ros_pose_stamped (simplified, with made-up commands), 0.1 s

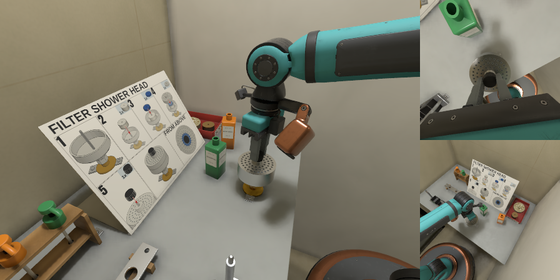R 527 -19 133, 0 0 -100, -26 -97 0, 27. Camera 430 411 458, 40 -73 -56, -88 -48 -1
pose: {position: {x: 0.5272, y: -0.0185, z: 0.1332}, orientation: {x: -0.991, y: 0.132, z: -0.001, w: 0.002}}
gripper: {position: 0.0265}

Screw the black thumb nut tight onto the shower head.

pose: {position: {x: 0.5271, y: -0.0189, z: 0.1332}, orientation: {x: -0.960, y: 0.279, z: -0.001, w: 0.002}}
gripper: {position: 0.0000}
